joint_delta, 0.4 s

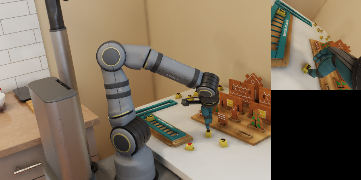R joints 62 -16 36 134 54 60 -102, 363 -15 52, 0 0 -100, 69 72 0, 32, tips 12 17 104, 18 62 105, 3 62 105. Torso joints 447. Base. Camera -358 -873 618, 43 83 -35, 86 -50 -12

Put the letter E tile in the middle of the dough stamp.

R504494505512511486505501t500500500m500500500
